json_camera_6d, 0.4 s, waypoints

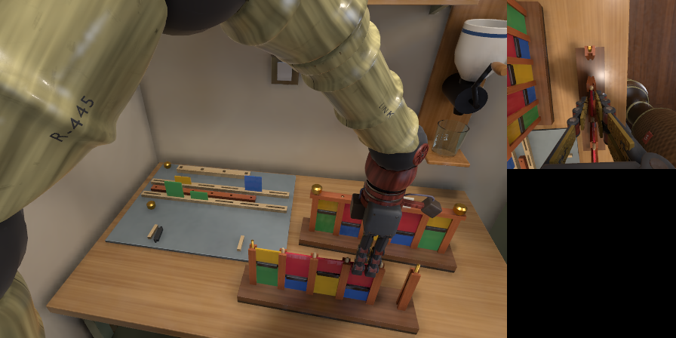R 225 190 634, 2 82 57, -20 56 -81, 16. Base. Camera 1490, -2 -82 -57
{"arm": {"position": [0.225, 0.190, 0.634], "rotation": [0.979, 0.101, -0.179, -0.205, 0.556, -0.805], "gripper": 0.016}, "base": [0.000, 0.000, 0.000]}

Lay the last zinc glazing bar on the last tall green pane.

{"arm": {"position": [0.204, 0.125, 0.605], "rotation": [0.979, 0.101, -0.179, -0.205, 0.557, -0.805], "gripper": 0.020}, "base": [0.000, 0.000, 0.000]}
